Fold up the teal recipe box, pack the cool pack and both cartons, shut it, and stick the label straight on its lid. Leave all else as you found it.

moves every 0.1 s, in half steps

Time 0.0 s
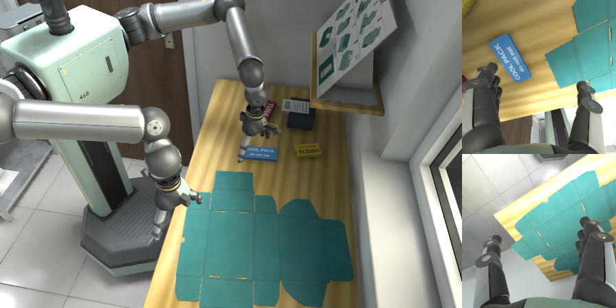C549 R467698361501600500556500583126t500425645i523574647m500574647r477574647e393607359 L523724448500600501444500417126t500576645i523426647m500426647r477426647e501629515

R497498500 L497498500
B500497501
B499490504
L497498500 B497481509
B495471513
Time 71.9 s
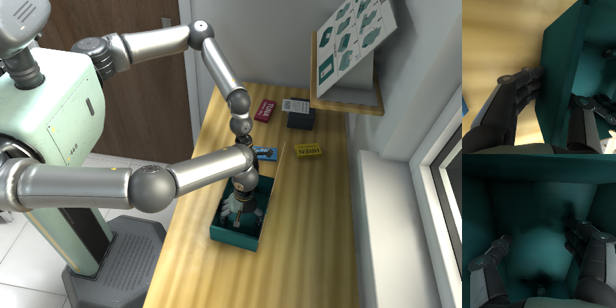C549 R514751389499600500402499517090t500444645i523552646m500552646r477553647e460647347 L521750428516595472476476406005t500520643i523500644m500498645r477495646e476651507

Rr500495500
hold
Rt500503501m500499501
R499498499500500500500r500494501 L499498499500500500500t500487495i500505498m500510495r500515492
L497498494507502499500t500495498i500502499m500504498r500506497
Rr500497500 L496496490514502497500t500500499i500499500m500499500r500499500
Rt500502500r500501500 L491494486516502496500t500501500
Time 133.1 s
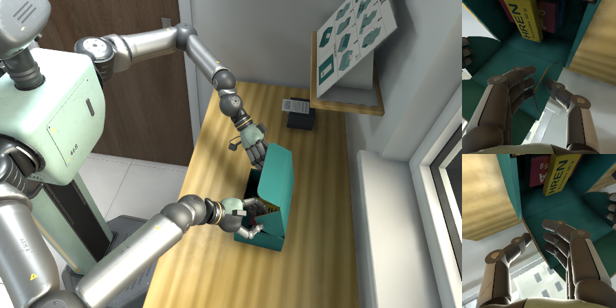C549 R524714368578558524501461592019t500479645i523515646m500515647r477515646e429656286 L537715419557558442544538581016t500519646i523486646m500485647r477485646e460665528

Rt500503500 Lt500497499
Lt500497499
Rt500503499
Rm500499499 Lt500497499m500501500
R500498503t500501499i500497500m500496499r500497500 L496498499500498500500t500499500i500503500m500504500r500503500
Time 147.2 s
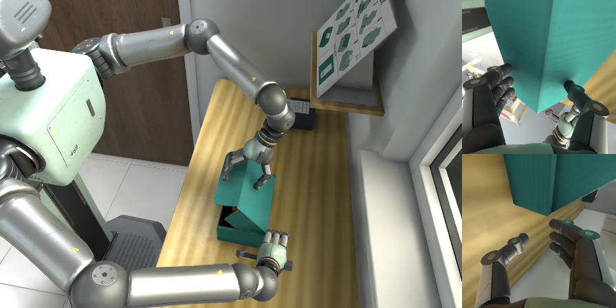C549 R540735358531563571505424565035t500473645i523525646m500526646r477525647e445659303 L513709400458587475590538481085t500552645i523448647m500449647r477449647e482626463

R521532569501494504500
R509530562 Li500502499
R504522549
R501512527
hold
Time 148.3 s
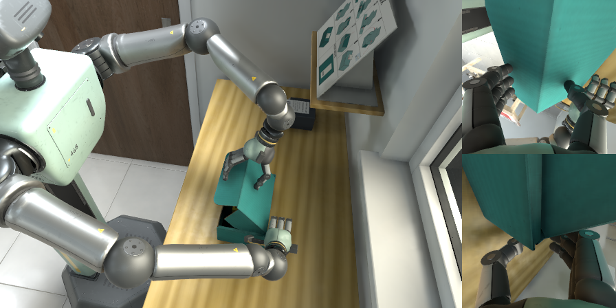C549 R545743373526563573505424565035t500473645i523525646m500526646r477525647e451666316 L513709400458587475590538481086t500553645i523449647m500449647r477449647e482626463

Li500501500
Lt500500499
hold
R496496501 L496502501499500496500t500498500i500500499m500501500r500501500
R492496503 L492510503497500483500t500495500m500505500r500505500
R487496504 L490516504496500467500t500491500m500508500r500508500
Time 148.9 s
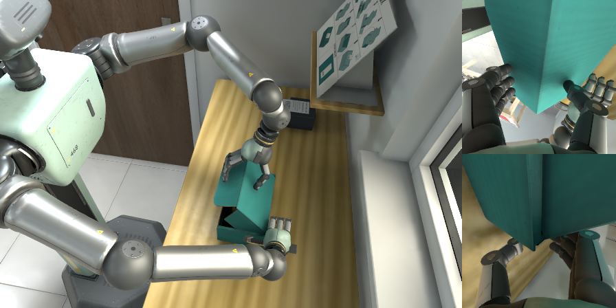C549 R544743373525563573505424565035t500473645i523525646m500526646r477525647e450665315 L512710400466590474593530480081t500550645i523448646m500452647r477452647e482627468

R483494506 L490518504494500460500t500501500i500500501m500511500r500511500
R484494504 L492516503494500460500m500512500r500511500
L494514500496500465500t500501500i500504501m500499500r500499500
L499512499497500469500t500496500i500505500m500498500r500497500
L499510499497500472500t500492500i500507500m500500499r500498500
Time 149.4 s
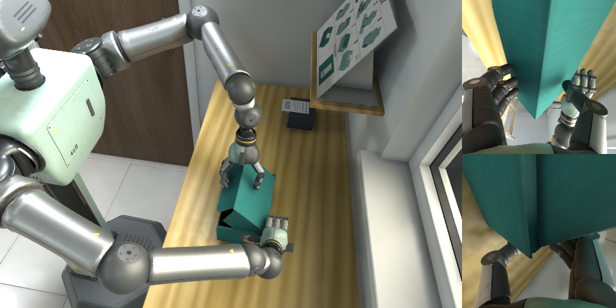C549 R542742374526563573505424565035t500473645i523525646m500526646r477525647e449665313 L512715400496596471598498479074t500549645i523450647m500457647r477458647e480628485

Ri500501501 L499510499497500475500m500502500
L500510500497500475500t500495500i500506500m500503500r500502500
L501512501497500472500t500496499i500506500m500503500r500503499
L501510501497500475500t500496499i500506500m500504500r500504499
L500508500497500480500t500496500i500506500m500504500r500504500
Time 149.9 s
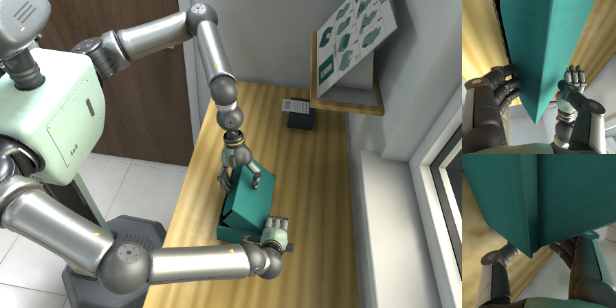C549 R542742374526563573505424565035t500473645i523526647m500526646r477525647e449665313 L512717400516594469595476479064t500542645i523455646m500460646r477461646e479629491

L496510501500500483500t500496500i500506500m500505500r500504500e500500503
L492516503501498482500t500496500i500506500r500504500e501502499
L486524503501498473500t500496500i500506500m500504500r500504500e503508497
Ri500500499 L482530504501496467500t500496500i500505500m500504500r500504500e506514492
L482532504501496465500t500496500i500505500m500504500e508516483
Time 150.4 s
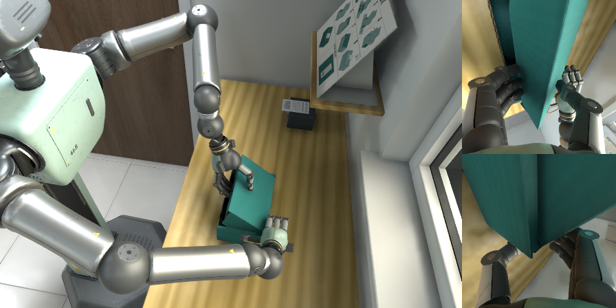C549 R542742374526563573505424565035t500473645i523526647m500526646r477525647e449665313 L510722400540587470587454481054t500538645i523462646m500465646r477467646e480630491

L486530503501496467500t500495499m500504500r500503499
L489526503501496476500i500504500r500503500
L492518503501498484500
Lt500495500m500503500
Lt500496500
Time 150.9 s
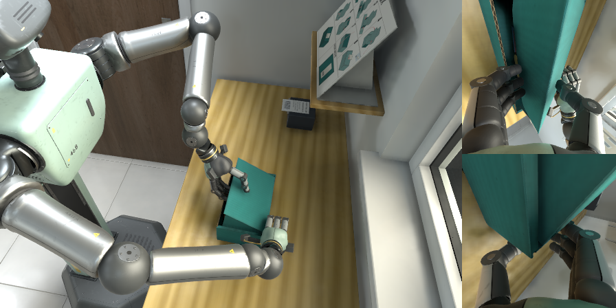C549 R542743374526563573505424565035t500473645i523526646m500526646r477525647e449665313 L508726400553579471579441483052t500537645i523464646m500467646r477469646e481633487

Ri500500501 L499502501501500499500t500497500i500502500m500502500r500499500
Lt500498500i500501500m500501500
Lt500499500
Rt500502500i500498500m500498500r500498500 L499502501501500501500
Rt500505500i500494500m500495500r500494500 L497500503503500508500t500499500
Rt500508500i500491500m500491500r500491500 L496498501504500518500t500499500
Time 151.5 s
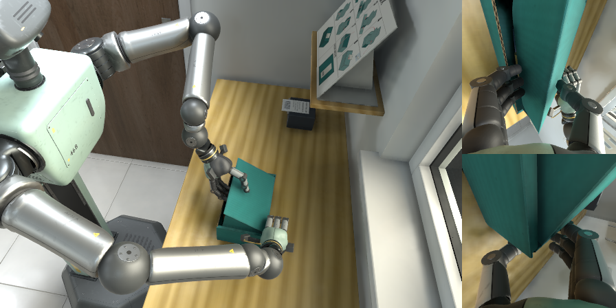C549 R542742374526563573505424565032t500474645i523525647m500524646r477524647e449665313 L508726400552580471580442482054t500538645i523463646m500467646r477468646e481633486

Rt500510500i500494500m500490500r500495500 L494498503506500525500
Rt500504500i500493499m500495500r500495500 L493500504509500531500t500496500
Rt500504500i500494499m500496500r500496500 L492506503509502534500t500492499i500503500m500503500r500502500
R499498499i500497499m500499500r500498500 L490510501507500535500t500491499
R506498497t500506498i500495499m500497499r500497499 L492512503507500535500
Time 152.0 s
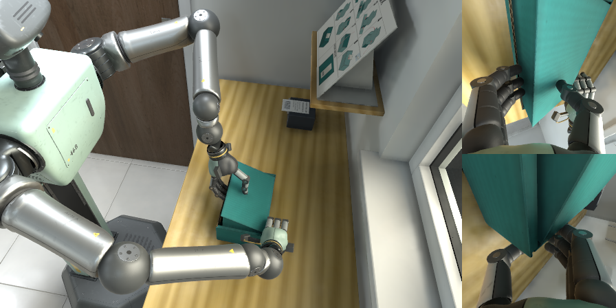C549 R542743374525564573505424565016t500482645i523517647m500515647r477516647e449665313 L506727401528593477592467480053t500538645i523465646m500467646r477469646e481632486

R513492493t500510496i500494498m500494498r500495498 L492512503509500534500t500494500i500503500m500503500e506502477
R508476480500502500500t500512496i500493498m500493498r500493498 L492514503509500534500t500496500
R501458467t500498502i500500501m500501501r500500501 L493516501507500533500m500503500r500502500
R497444455t500497502i500501501m500502501r500501501 L493516501506500528500t500497500
R494442452t500493503i500503501m500504501r500503501e493460476 L494516500504500518500t500499500i500499500m500497500r500496500
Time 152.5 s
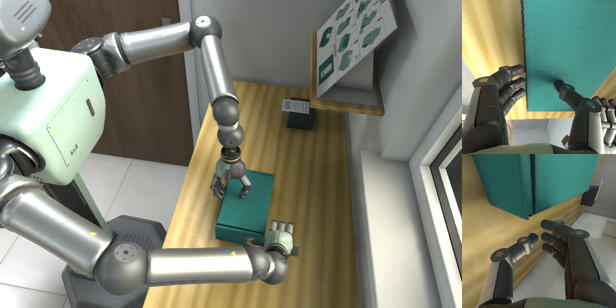C549 R544735367526564573506424565006t500488644i523513646m500512646r477512646e449660310 L504731402499599483598497478047t500535645i523467646m500470647r477470646e483634480

R494450460 L497510500501500510500t500502500i500498500m500495500r500495500
R496466473 L497504503501500504500r500495500
R497484489 Lt500503500
L499506501t500502501
Lt500502501
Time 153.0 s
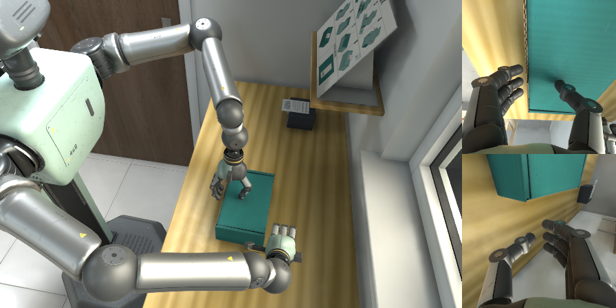C549 R544728360526564573506424565012t500484645i523514646m500514646r477514646e447655307 L504732401496599484598501478052t500536644i523465646m500465647r477465646e483634479

Lt500503501
hold
Lt500503501
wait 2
R494496500496494496500 L499476501t500500501i500502500m500502500r500502500
R487492496490488493500 L501450507500500500500t500495500i500505500m500506500r500505500
R479484490484480487500 L513444535500500494500t500490500i500509500m500509500r500509500
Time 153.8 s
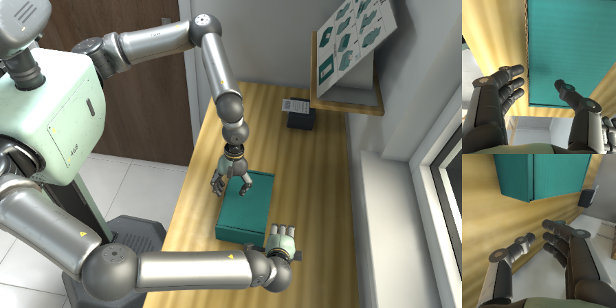C549 R542727360524566571499427568012t500484645i523514646m500514646r477514646e447653306 L504726403496599484598500478048t500535645i523468646m500469647r477468646e482632480

R470480487479470482500 L524456572500498486500t500488500i500511500m500511500r500511500
R466478489474464480500 L538474600500498480500t500488500i500512500m500511500r500512500e475482585
R466478489473464479500 L547490620500498477500t500498500i500501500m500501500r500501500e468490595
R467480487473464479500 L550498626499496476500t500493498i500503499m500504499r500503499e461500599
R467480485473462479500e497454506 L548498624500496475500t500497500i500502500m500502500r500502500
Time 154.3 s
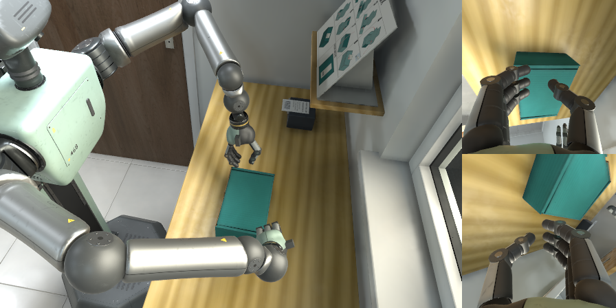C549 R534722356517578560462449577012t500484645i523514646m500514646r477514646e445639305 L517721432516597484596481481027t500523644i523478646m500478646r477477646e474627504

R466480486472462480500e496462504 L547496620501498476500t500495500i500504500m500505500r500504500
R465480485472464480500e493466501 L547496620501498476500i500504500r500504500
R466480483473464479500e492468500 L548498622500496475500t500496499i500502500m500502500r500501500
R467480485473462479500e490468499 L548498624500496475500t500499500
R466480486473462479500e489470497 L548496624501496473500t500498500m500501500r500501500
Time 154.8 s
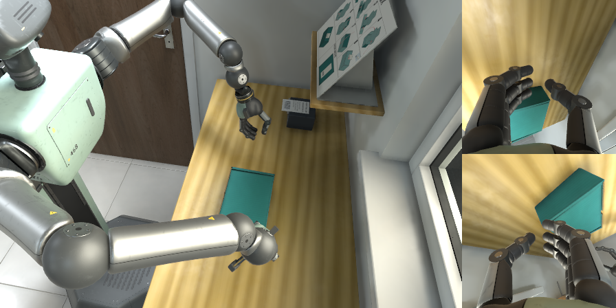C549 R525717351515588544429479567012t500484645i523514646m500514646r477514646e441628303 L531721465538591485590460483020t500519644i523481646m500482646r477481646e458633528

R466480486473462479500e487476493 L548496622501496473500t500494498i500503499m500503499r500503499
R465480485473462479500e483472492 L547498620500496475500t500501500i500499500m500500501r500499500
R466480486473462479500e482476490 L548496619500498475500i500500501m500499500r500500501e438550551
R463482489474462480500 L548498619501498473500t500503501i500499501r500500501
R463486503479462482500e483484489 L547498620501496476500
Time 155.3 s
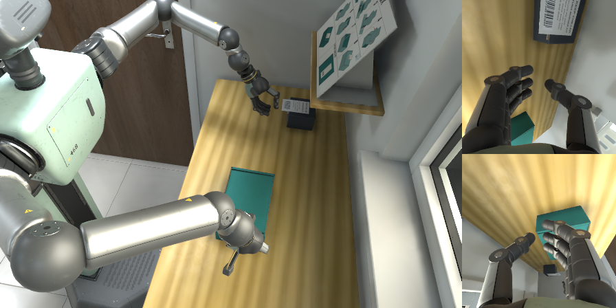C549 R516713348521594528408509539012t500484645i523514646m500514646r477514646e435621299 L545721499558580486579440485019t500519644i523481647m500482646r477482647e440644544

R468498541496468490500e500508494 L543496610500496477500
R476510575513474501500 L534496590500498480500
R486516579518482507500 L524498561500498486500
R496514564517492508500 L516498535501498490500
R497508534511498506500 L510496521
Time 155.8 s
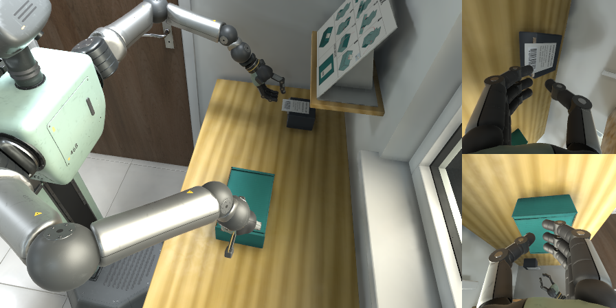C549 R512715364514591539403505523012t500484645i523514646m500514646r477514646e438625300 L553720517568572487571431487020t500519645i523481647m500482646r477482647e433648548

L506496517501500496500
L501496510
hold
hold
hold
hold
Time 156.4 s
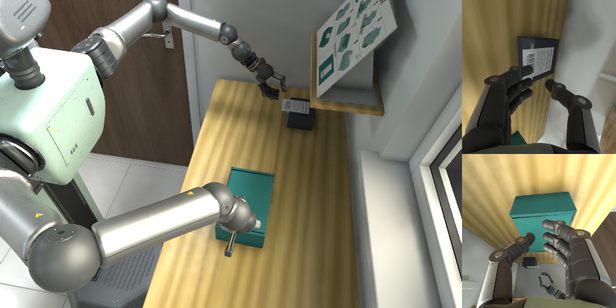C549 R512716366513590540403504523012t500484645i523514646m500514646r477514646e439626300 L554720520569571488570429486020t500519645i523481647m500482646r477482647e433648548

hold
R496498496 L497496494
L497494494499500499500
hold
hold
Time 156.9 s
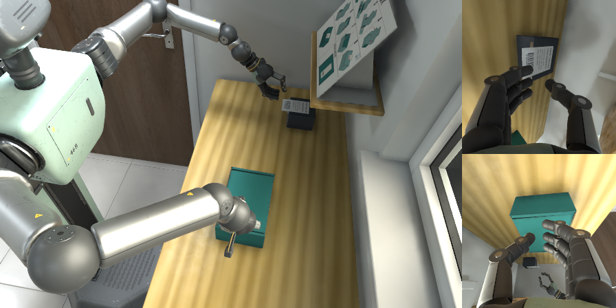C549 R512716366513590540403504523012t500484645i523514646m500514646r477514646e438626300 L554720519570570487569429487020t500519645i523481647m500482646r477482647e433649548

L503522500500500497500
L507546501
L510564501500502494500
L513564501499502490500
L514554500497500486500
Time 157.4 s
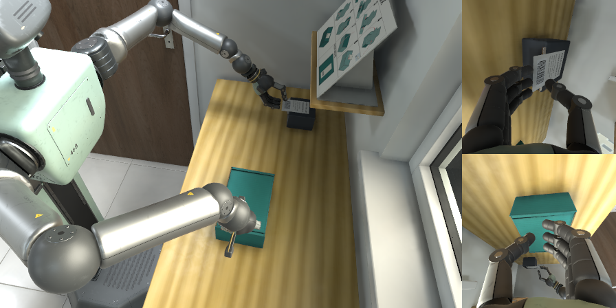C549 R512716366513590540403504523012t500484645i523514646m500514646r477514646e438626300 L557734520573566486565425487020t500520645i523481647m500482646r477482647e437651546

L517532497496500479500
R497498497 L513512496496500476500
L508502497497500480500
L504496499497500489500
hold
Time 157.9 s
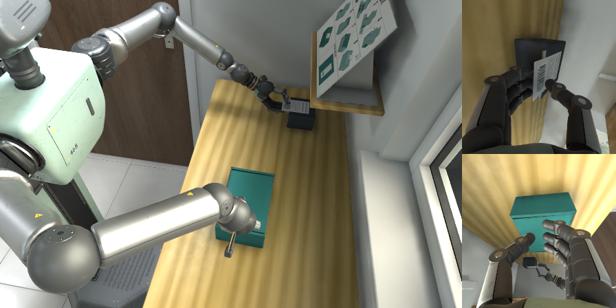C549 R512716365513590540403504523012t500484645i523514646m500514646r477514646e438626300 L561737519582554484553416489020t500520645i523481647m500482646r477482647e439654545

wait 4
L497498500
hold
hold
hold
Lt500491499i500504500m500506499r500503500
hold
Lt500491499m500506499
Lt500491499m500506499
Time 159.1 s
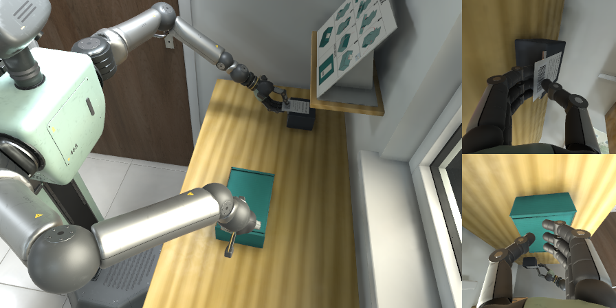C549 R512716365513590540403504523012t500484645i523514646m500514646r477514646e438626300 L560737519582554484553416489007t500512644i523485647m500487646r477485647e439654545

Lt500492499m500506499
Lt500494499m500506499
Lt500495498m500507498
L499496499t500493497
Lt500491496m500508496
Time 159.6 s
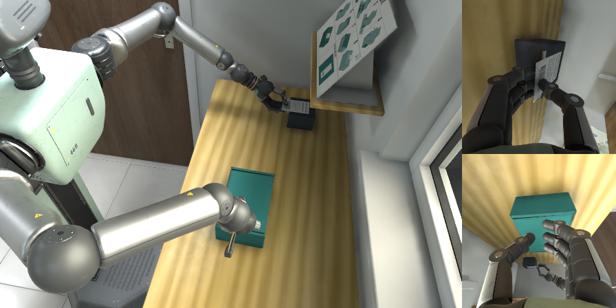C549 R512716365513590540403504523012t500484645i523514646m500514646r477514646e438626300 L560737519582554484553416489000t500507644i523485647m500490645r477485647e439654545

Lt500490495m500508496
Lt500490495
Lt500490495
L494496500t500490495
L486486500501500504500
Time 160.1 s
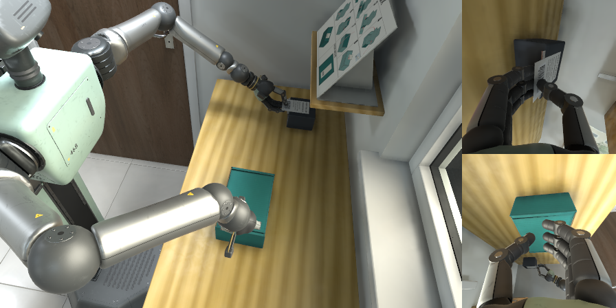C549 R512716365513590540403504523012t500484645i523514646m500514646r477514646e438626300 L561737519583554484553416489000t500505643i523485647m500490645r477485647e439654545

L477474503503500508500
L470454504504500513500
L472430503504500516500t500501500m500507498
L482412499504500521500t500503501
L487406493503500523500t500505501
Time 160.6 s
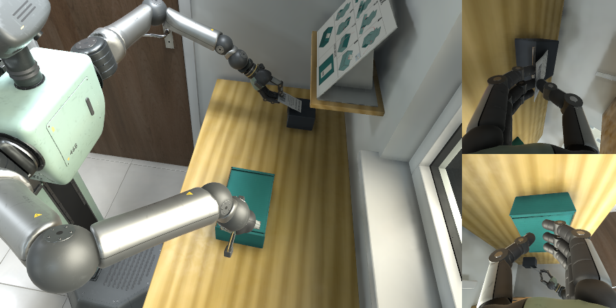C549 R512715366514590540403504523012t500484645i523514646m500514646r477514646e438626300 L555723521575565486563424487000t500505643i523485647m500491645r477485647e431651549

L484424462503500517500t500504501m500508496
L474450429503500511500t500502500m500508496
L466476407501502504500t500498500m500508496
L462490397
L460498393
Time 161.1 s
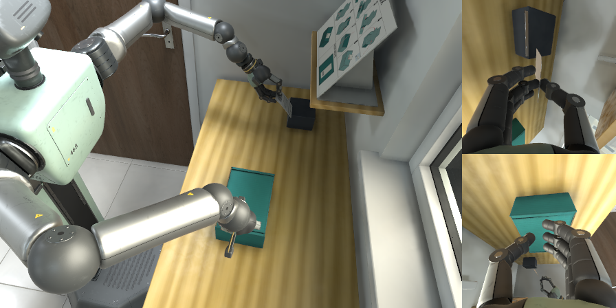C549 R512716365513590540403504523012t500484645i523514646m500514646r477514646e438626300 L548712502569571487569430485000t500509644i523485647m500494644r477485647e432648548

L462498394
L462498394499502499500
L459498394
L460498395500500497500e549484470
L460498393e562478460
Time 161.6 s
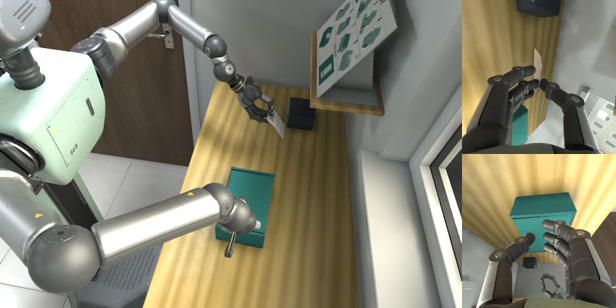C549 R512716365513590540403504523012t500484645i523514646m500514646r477514646e438626300 L538712474570570486568428485000t500509644i523485647m500494644r477485647e442646543

L462498397e566480453
L460498395500502500500e572482445
L460498395499502499500e578476433
L460498395
L460498395
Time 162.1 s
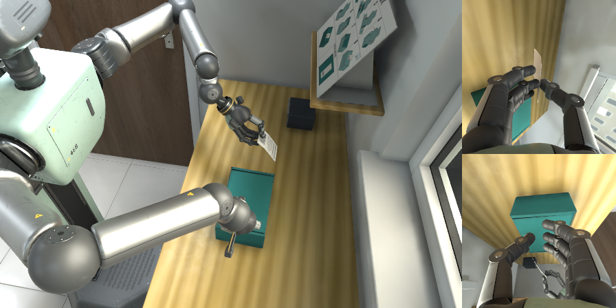C549 R512716365513590540403504523012t500484645i523514646m500514646r477514646e438626300 L528712446571569485567427485000t500509644i523485647m500494644r477485647e461640527

L460500395500500497500
L459500394e576476375
L460498395e565466364
L460496395e549450351
L459498397500500500500e529432340
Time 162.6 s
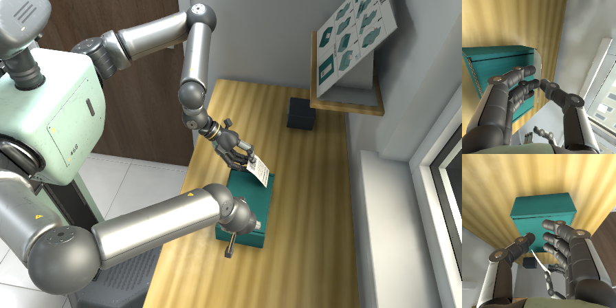C549 R512716365513590540403504523012t500484645i523514646m500514646r477514646e438626300 L518712417572568485566426485000t500509644i523485647m500494644r477485647e479631493

L462498405e510430346
L467498419499500499500e494446370
L474500441e490464408
L484500465500500500500e491482443
L489498477e496494465
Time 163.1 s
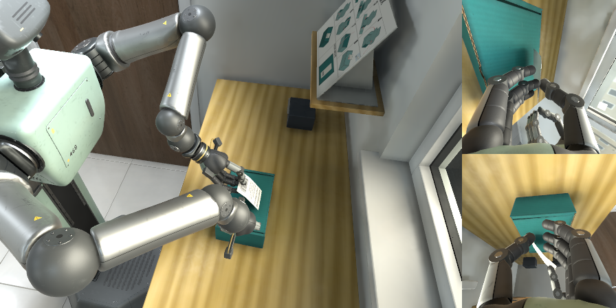C549 R512716365513590541403504523012t500484645i523514646m500514646r477514646e438626300 L511712398573567485565426485000t500509644i523485647m500494644r477485647e479617462

L489498480
L493498487
hold
hold
hold
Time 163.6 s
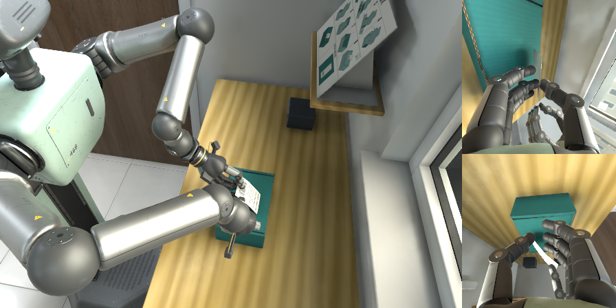C549 R512716365513590541403504523012t500484645i523514646m500514646r477514646e438626300 L510712395573567485565426485000t500509644i523485647m500494644r477485647e478617459

hold
hold
hold
L499500504
hold
hold
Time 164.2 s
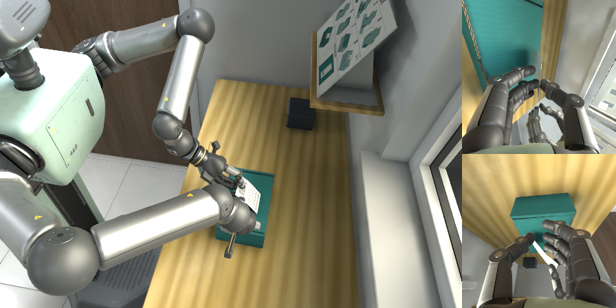C549 R512716365513590541403504523012t500484645i523514646m500514646r477514646e438626300 L510712395573567485565426485000t500509644i523485647m500494644r477485647e478617459

hold
L499512499499502499500
L499526499497502497500
L496532501499502496500
R500498506 L492532503497500494500
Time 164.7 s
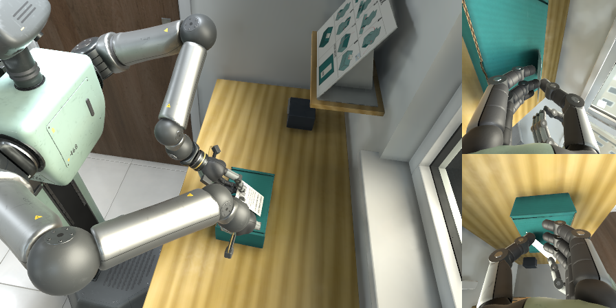C549 R512716365513590541403504523012t500484645i523514646m500514646r477514646e438626300 L510717395574566483564425485000t500509644i523485647m500494644r477485647e479621458

R507498518493500501500 L487532504497500494500
R518498535483500503500 L484532504500500494500
R531498556475500506500 L484530507500500494500
R540498571469500509500 L484530507497500494500e500524469
R543498579465500510500 L483532506497500494500e494514458
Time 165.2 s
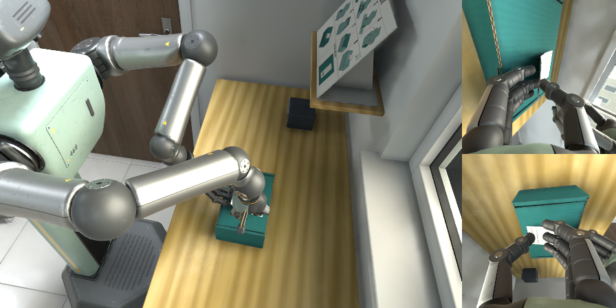C549 R520716377508597522403503522012t500484645i523514646m500514646r477514646e449622321 L506727396577561482559421486000t500509644i523485647m500494644r477485647e480628450

R541502578465500507500 L484528504499500493500e489508446
R536512569469498506500 L489514503e490506462
R527528555475500506500 Lt500494498m500504499e496502487
R517544534486500503500e514562599 Lt500490495i500497500m500506498r500494502
R506552514494500500500e511560537 L497502500500500500500t500488493i500496500m500507497r500491502
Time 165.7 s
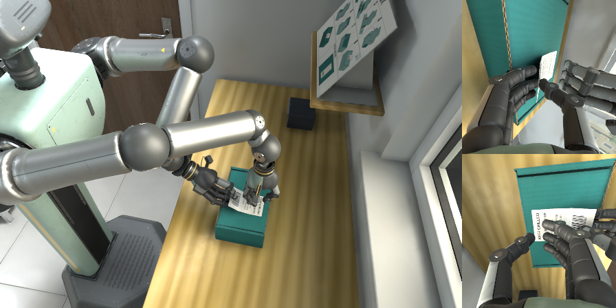C549 R528722391502600500402502521012t500484645i523514646m500514646r477514646e458629360 L505729397579559481557419487000t500508644i523487646m500493645r477489646e478628442

R499546499e510550507 Lt500487493i500494501m500508496r500491503
R496536496 Lt500486492i500493502
R497528497 Li500492502r500491502
R497522500
R497518500m500500501
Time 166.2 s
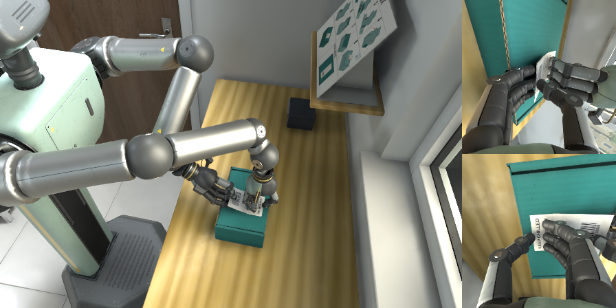C549 R528730391503600500402503522012t500484645i523514646m500514646r477514646e459637361 L505729396579558481557419487000t500504642i523484647m500491645r477486647e478628443

R497518500i500500501
hold
Rr500500501
Lt500501501i500501500m500508497r500499500
L497504500500500503500t500501500i500501500m500502499
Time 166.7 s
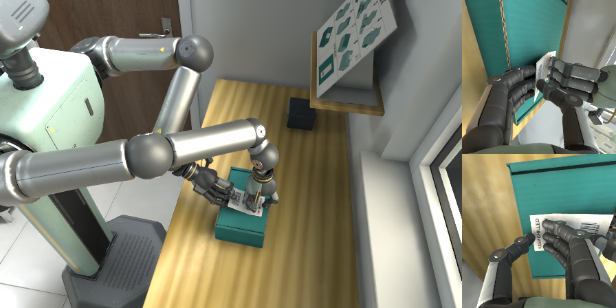C549 R528730391503600500402503522012t500484645i523514646m500514646r477514646e459637361 L505729396579559481557419487000t500505642i523486646m500491646r477488646e478628443

Ri500500501r500501501 L499504501501500507500i500499500m500499500r500499500
Rm500500501 L500500503503500511500t500500499i500497500m500498500r500497501
Rt500500501 L501498504503500514500t500501499i500496500m500498500r500496501
L500500503506500520500t500501500i500496501r500496501
L499502501507500524500t500502500i500495500m500498499r500495500
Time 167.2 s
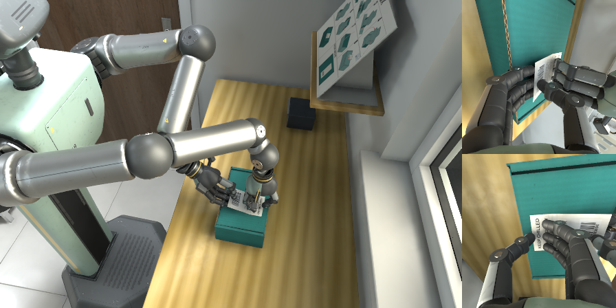C549 R528730391503600500402503522012t500485645i523514646m500514646r477513646e459637361 L505730397570569484567428484000t500506642i523484646m500489646r477487646e480625451

Ri500500501r500502501 L496502501506500525500i500495500r500494500
L493502501506502525500i500495500m500497499r500493500
L489500503506502525500i500495501m500497500r500493501
Rm500500501 L486498503504502524500i500495501
L483500503504502521500m500496501r500494502
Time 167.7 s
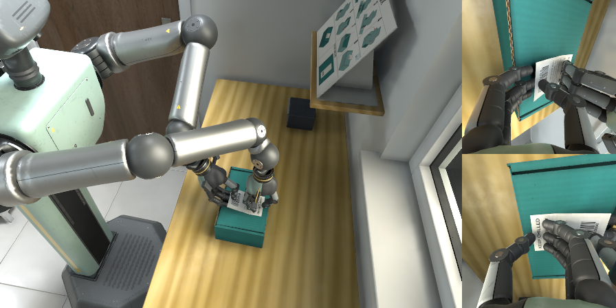C549 R528730391503600500402503522012t500485645i523514647m500514647r477514647e459637361 L504730397556582487580443482001t500508642i523481646m500489645r477482646e480623461

L479500504503500517500
L475500506503500514500i500496501m500495500
Rt500498501 L473500504503502511500i500496502m500494500
L477500503503502508500t500498499m500493500
Ri500498500 Lt500497499m500492500r500498501
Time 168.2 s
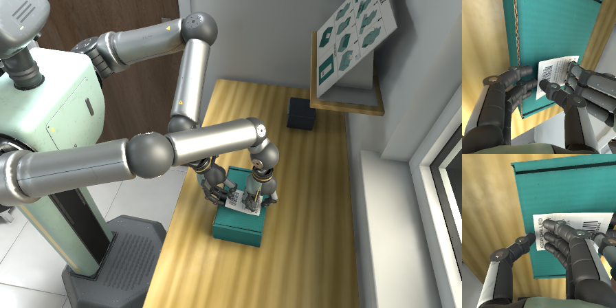C549 R527730392502600500402502522012t500485645i523515647m500515647r477515647e459637362 L501730398547588489586452480004t500509642i523481646m500487645r477482646e480622463

Rm500498500 Lm500493500
Rt500497500i500498500 Lm500501500
Ri500498500r500500501 L497500500t500499500
Rm500498500 L486500506500500503500t500501500m500504500
L473498516501500504500t500501500i500498501e497490506
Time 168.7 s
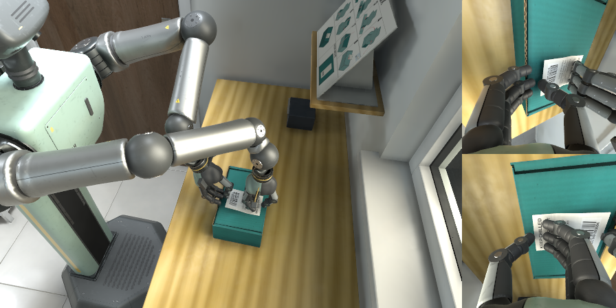C549 R527730392502600500402502521013t500484645i523514647m500514647r477514647e459637362 L498730399546588489586453480003t500507642i523479647m500486646r477483646e480622463

Rr500500501 L482492535499500507500e496486541
L502486555494500508500i500499500
Rt500499501 L519480575489502511500t500506502i500503499m500499501r500502500
L527476589486502514500t500507502i500504499m500498501r500504499
L530476589484502516500t500507502i500505499r500505499
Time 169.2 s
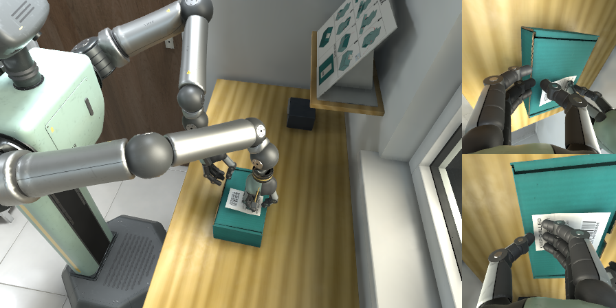C549 R527730392502600500402502521012t500484645i523514647m500514647r477514647e459637361 L499726415538591483590460483006t500511643i523480647m500487646r477481647e477621490

Rt500499501 L527476581486502514500
L521482561489500511500t500503501i500504500m500499500
L514488540493500507500t500502501e470528569
Rt500499501 L507494518497500503500t500502501r500501500
hold
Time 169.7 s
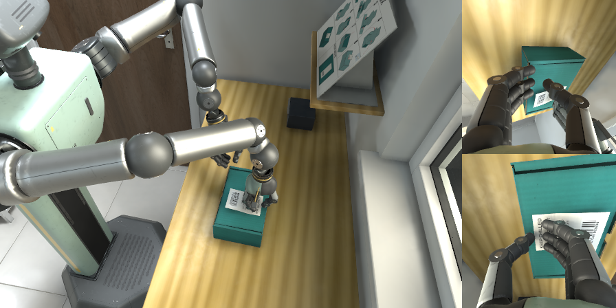C549 R527730392503600500402503521012t500484645i523514647m500514647r477514647e459637361 L504722430530592474593466486013t500516645i523485647m500485646r477485647e468626515

Rr500501500 L501500499500500500500
Rm500499500r500501500
Rr500499500
Rr500499500
Ri500499500m500499500
L501500496
